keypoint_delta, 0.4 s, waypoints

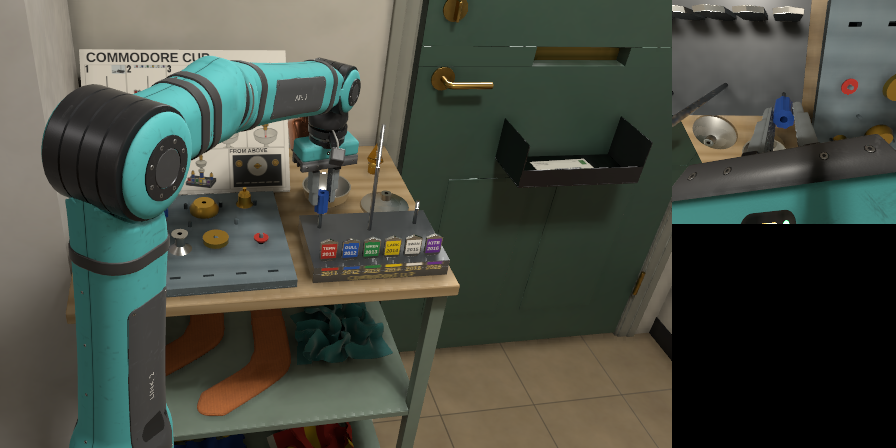R 32 701 1112, 0 100 0, -90 0 -43, 24. Camera 1590, 5 57 82, 100 -8 0

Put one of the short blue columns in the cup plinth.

R499540500479500489523500510
